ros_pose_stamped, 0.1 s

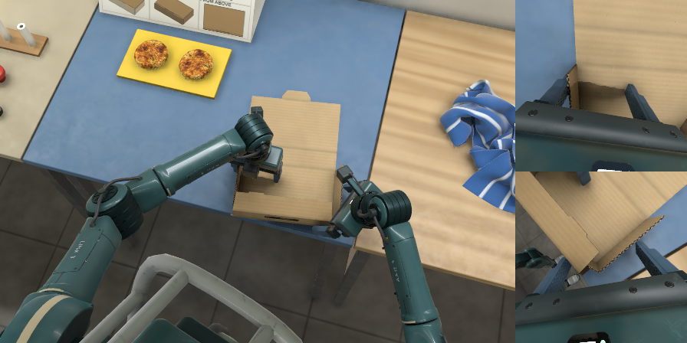R 502 -118 42, 20 46 -86, 93 -36 2, 108. L 554 72 15, 4 1 -100, 0 -100 -1, 84. Base. Camera 67 -105 1184, 38 14 -91, 28 -96 -3
right_pose: {position: {x: 0.5023, y: -0.1183, z: 0.0423}, orientation: {x: -0.795, y: -0.549, z: -0.221, w: 0.137}}
right_gripper: {position: 0.1083}
left_pose: {position: {x: 0.5537, y: 0.0719, z: 0.0154}, orientation: {x: -1.000, y: 0.002, z: -0.021, w: 0.007}}
left_gripper: {position: 0.0845}
base: {forward: 0.0000, left: 0.0000, turn_left: 0.000}

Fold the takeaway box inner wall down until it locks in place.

right_pose: {position: {x: 0.5116, y: -0.1151, z: 0.0415}, orientation: {x: -0.760, y: -0.597, z: -0.207, w: 0.154}}
right_gripper: {position: 0.1080}
left_pose: {position: {x: 0.5540, y: 0.0764, z: 0.0034}, orientation: {x: -0.999, y: -0.001, z: -0.021, w: 0.027}}
left_gripper: {position: 0.0840}
